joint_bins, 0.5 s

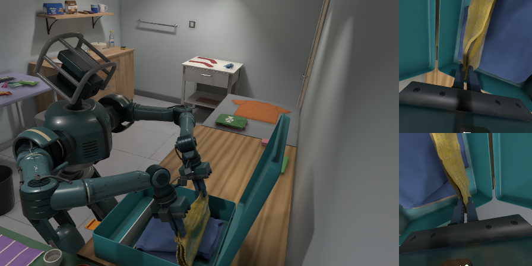R joints 104 42 -101 95 -98 72 -35, 571 -194 954, 40 2 -92, 92 0 40, 8. L joints 95 17 -88 85 -107 83 -22, 565 24 951, 39 -3 -92, -92 0 -39, 8. Torso joints 322. Base. Camera 812 -827 1646, -28 85 -45, 93 35 9

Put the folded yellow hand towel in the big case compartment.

121 146 121 171 104 123 158 10 120 139 120 171 113 128 161 10 128 128 128 128
